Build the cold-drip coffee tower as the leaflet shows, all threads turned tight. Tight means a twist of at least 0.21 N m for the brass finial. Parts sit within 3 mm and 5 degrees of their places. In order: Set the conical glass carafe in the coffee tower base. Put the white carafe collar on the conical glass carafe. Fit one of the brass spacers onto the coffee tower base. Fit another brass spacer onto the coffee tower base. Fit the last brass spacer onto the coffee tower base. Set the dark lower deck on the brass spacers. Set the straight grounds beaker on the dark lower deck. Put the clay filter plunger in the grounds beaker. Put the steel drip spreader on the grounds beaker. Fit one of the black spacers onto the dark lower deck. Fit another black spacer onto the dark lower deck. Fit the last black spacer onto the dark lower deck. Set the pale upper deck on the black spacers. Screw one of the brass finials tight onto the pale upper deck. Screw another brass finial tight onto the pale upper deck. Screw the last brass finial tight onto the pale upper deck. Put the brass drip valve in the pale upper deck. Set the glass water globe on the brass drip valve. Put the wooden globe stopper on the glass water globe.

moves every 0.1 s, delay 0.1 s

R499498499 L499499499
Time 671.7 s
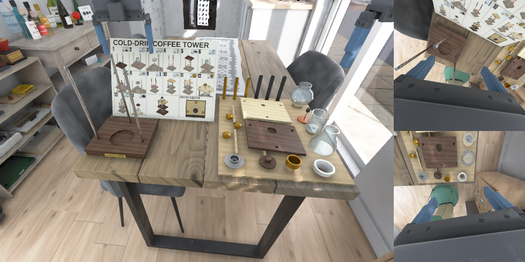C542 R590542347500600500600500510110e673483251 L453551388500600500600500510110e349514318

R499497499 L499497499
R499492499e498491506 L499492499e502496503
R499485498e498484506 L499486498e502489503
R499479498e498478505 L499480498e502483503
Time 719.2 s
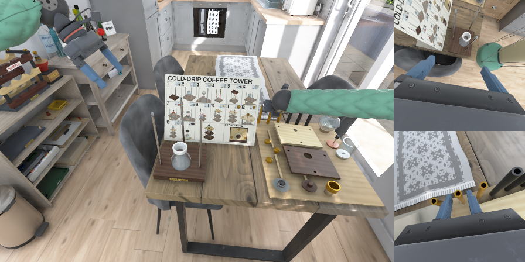C542 R591643447514571569598500480034e665557322 L435571391553585495491499400110e326553299

hold
hold
R499498499501499500474
hold
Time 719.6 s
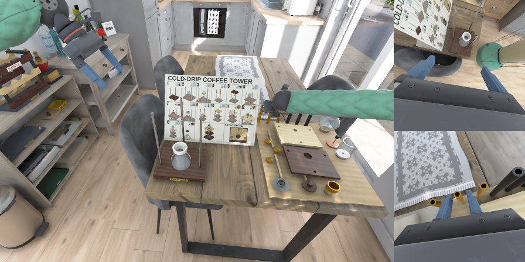C542 R591643448513571569598500481034e664558322 L435571391553585495491499400110e326553299

R500498499500500500500
hold
R499498499
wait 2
R499490499
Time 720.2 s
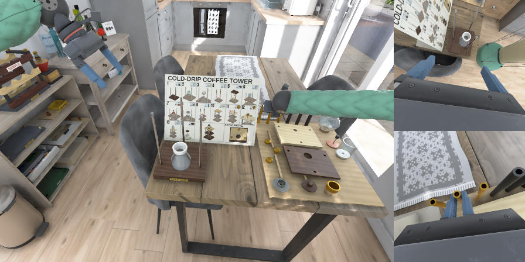C542 R591643448513571569598500481013e664558322 L435571391553585495491499400110e326553299

R499482499
R499476497
R498475495e499492501
R495475488500498500500e501490498
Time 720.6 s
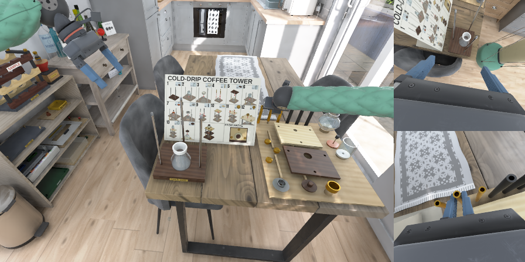C542 R591636447513571569598500481013e666555320 L435571391553585495491499400110e326553299

R490475481500495500500
R486474471500490500500
R481467464500485500500
R479467460500484500500e514490479
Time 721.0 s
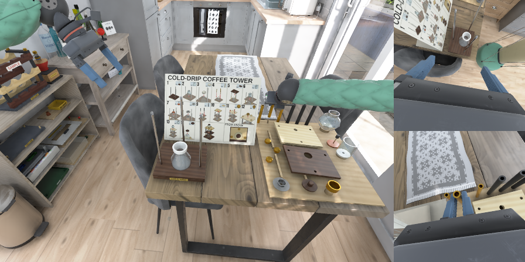C542 R587626440508571570599500489013e670551315 L435570391553585495491499400110e327553299

R476466459500484500500e513489480
R472466463500484500500e508490486
R468466466500483500500e505490490
R462466472500483500500
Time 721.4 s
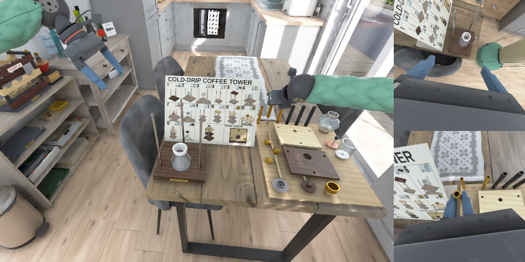C542 R577614423491571570599500513013e677548304 L435572391553585495491500400110e326553300

R458465477500483500500
R453466482500482500500
R450467486500482500500e486484521
R449470491500483500500e482481526
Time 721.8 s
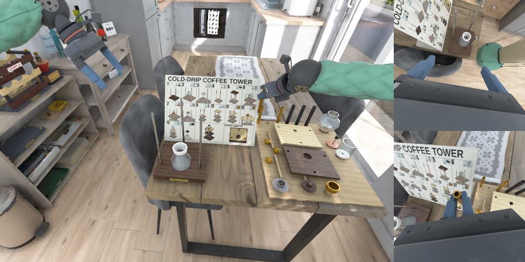C542 R560599413474571566593500538013e677544304 L435571391553585495491499400110e326553300

R447471492500483501500e478481529
R448473492500484500500
R447472491500484500500
R446473490500483500500e472484532
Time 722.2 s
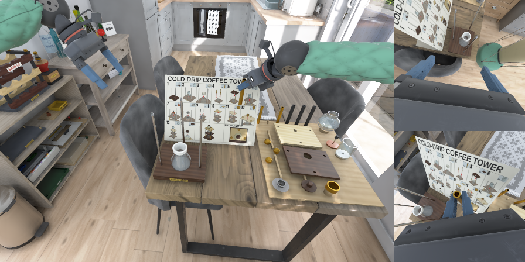C542 R538588409458571557581500559013e669536314 L435572391553585495491499400110e327553299

R447476489500483501500e472484530
R447477488500483501500e470486530
R448478487500483500500e469488530
R448479486500482500500e467491531
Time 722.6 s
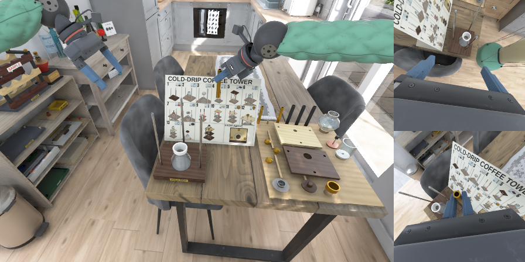C542 R515577405445571545563500578013e658528325 L435572391553585495491499400110e327553299

R449481485500482500500e468495530
R454486487500483501500e469500528
R460490488500484501500e470504526
R473497491500490500500
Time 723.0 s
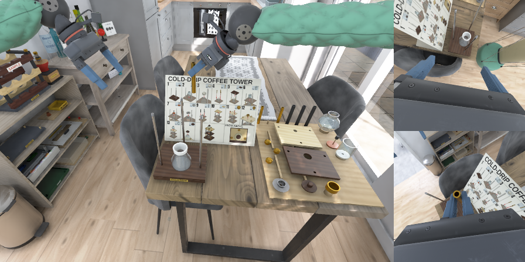C542 R493570400436571529541500591013e646524336 L435572391553585495491499400110e327553299

R485502494
R494504497
R499504498
R501504499
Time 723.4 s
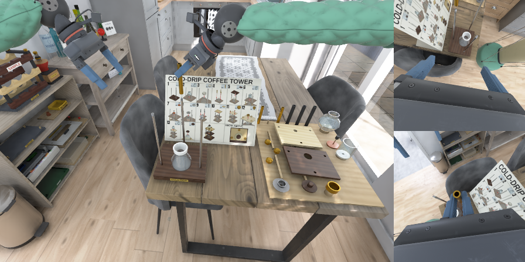C542 R485571397433571523533500595013e640525341 L435572391553585495491499400110e327553299

R501503499
hold
hold
hold
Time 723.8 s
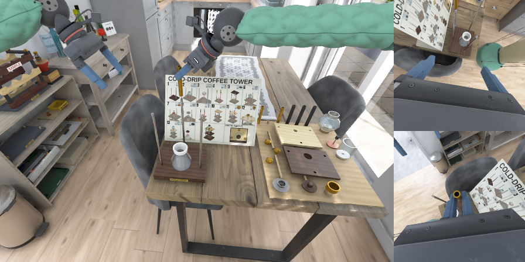C542 R484573397433571523533500595013e640525341 L435572391553585495491500400110e327553299

hold
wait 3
R503499499
hold
hold
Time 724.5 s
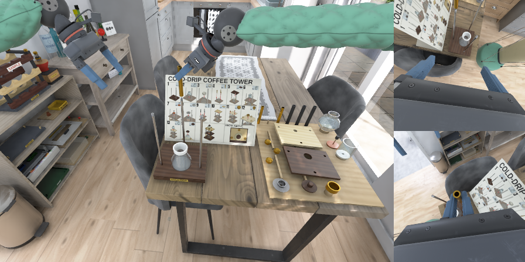C542 R485573397433571523533500594013e640526341 L435572391553585495491499400110e327553299

hold
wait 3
R501501499501500501500
R500503499
R500503499501500501500
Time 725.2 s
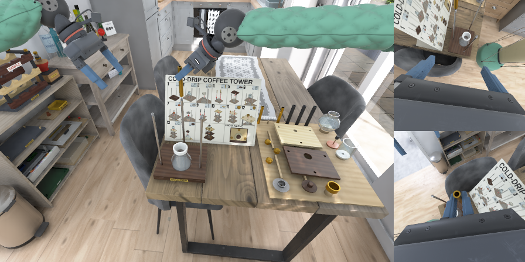C542 R485574397433570523533500594013e641526341 L435572391553585495491500400110e327553299

R501503498
R501503498
R501503499
R501501499
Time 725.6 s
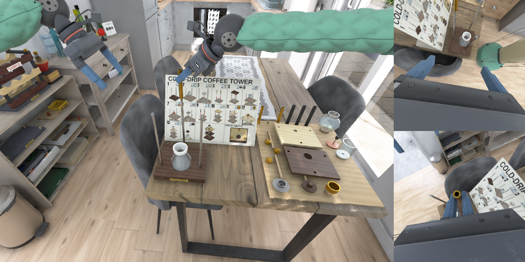C542 R485576397433570524533499594013e641527341 L435572391553585495491499400110e327553299

hold
hold
R501505498e496504504
R501513498e496508505
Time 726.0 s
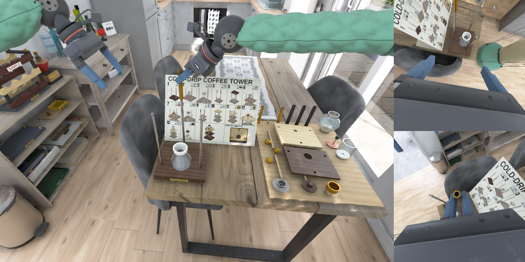C542 R485576397433570524533499594013e641528341 L435572391553585495491499400110e327553299

R501525499e495514507
R501535499e495518508
R501541499e496521508
R501541499e493521509
